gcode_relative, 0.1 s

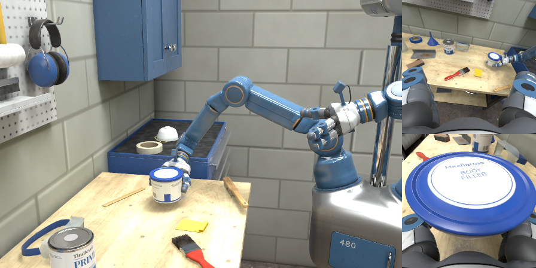R 296 -637 71, 86 22 -46, 25 -97 0, 91, tips 0 -57 117, 14 58 118, -16 54 118. L 373 -134 376, 36 -87 -34, -87 -44 20, 115, tips 0 82 109, 15 -79 113, -15 -79 113. Camera 1312 128 616, -82 -51 -27, -53 85 0

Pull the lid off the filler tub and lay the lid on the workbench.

T1 G91 G1 X-11.8 Y2.0 Z-0.5 A0.2 B-0.4 C2.7 S76.8
T2 G91 G1 X-8.3 Y-20.9 Z-9.8 A1.3 B-0.2 C-1.5 S114.6
T2 M100 (thumb) 0.0 -1.0 0.4
